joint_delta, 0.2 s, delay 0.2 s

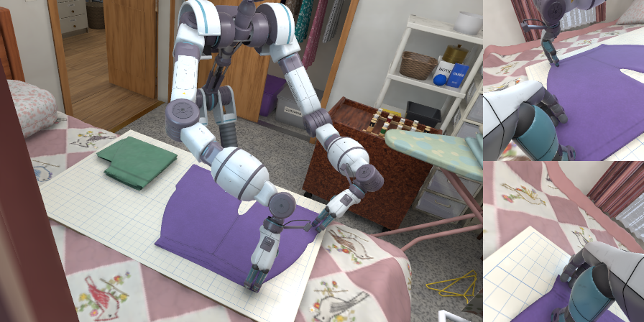R joints 89 28 -80 58 -144 79 -90, 916 -309 37, -8 -3 -100, 59 -81 -3, 50, tips 21 23 153, 30 96 154, 6 93 155. L joints 65 14 -26 63 68 -81 -42, 791 60 39, -28 -19 -94, -45 89 -4, 47, tips 21 -26 153, 30 -90 155, 6 -95 155. Torso joints 466. Base. Camera 1452 -826 978, -67 47 -57, 48 86 14

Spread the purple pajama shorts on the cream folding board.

R499499496497494497503510t501497500i500507500m500505500 L493504499512491509507514t500506500i500494500m500491501 B500500500
